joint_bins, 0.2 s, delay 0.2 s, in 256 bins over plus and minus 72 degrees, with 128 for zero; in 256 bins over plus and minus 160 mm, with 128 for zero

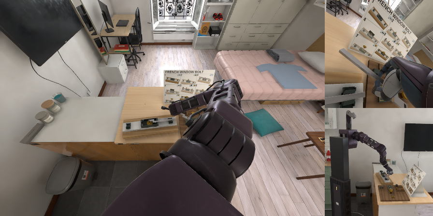R joints 11 72 -61 102 18 -70 131, 307 -448 137, 0 0 -100, 25 -97 0, 3, tips 14 27 90, 15 48 91, 6 38 53, -9 36 47, -19 36 43. Torso joints 919. Base. Head -48 55. Camera 93 -60 810, 39 -42 -82, -74 -67 -1

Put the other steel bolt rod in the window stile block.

127 129 128 129 127 129 130 0 128 128 128 128 128 128 128 128 128 128 128 128 128 128 128 128 129 128 128 128 128
